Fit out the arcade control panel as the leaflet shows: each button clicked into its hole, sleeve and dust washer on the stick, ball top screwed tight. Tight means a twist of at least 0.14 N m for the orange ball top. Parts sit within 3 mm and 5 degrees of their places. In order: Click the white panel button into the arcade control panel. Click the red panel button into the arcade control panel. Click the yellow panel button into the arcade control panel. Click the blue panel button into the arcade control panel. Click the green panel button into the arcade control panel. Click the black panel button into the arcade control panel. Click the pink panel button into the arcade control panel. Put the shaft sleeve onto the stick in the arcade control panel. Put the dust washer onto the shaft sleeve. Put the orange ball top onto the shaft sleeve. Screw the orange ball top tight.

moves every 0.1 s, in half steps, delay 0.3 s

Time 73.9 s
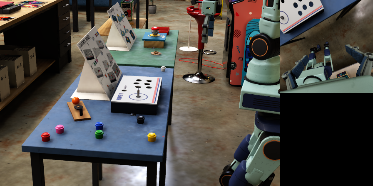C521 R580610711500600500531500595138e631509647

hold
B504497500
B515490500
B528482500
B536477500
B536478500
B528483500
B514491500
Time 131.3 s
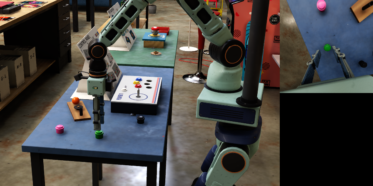C521 R466663594500600500510500600049e527532604

R499508504500500500482
R498516507
R498524507
R499526504
R501522502
R500516500
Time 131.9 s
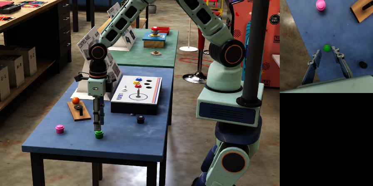C521 R465664594500600500510500600039e526532604

R500510500
hold
hold
R500500500500500500469
hold
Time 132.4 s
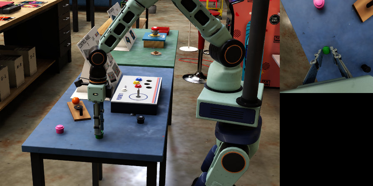C521 R465670595500600500510500600031e523535604

hold
hold
hold
hold
hold
hold
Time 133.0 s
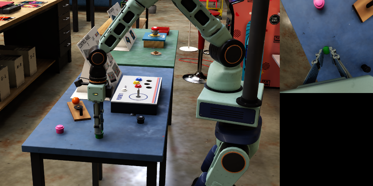C521 R465669595500600500510500600024e524535604

R504484507
R509464520
R520452548
R533450575
R541454592
R542460596
R542464596
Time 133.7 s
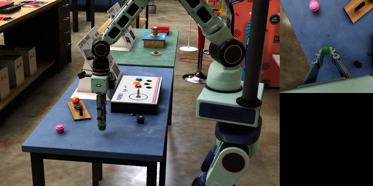C521 R469662602500600500510500600024e528530607

R544468597
R545470599
R545472599
R543472600
R542472598502500499500
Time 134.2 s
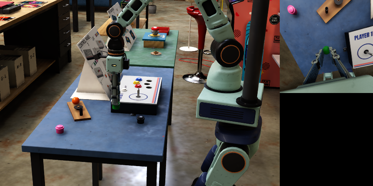C521 R481651628500600499510501600024e541520620

R545470599
R544472597
R543472600
R546474601
R545478599e511500515
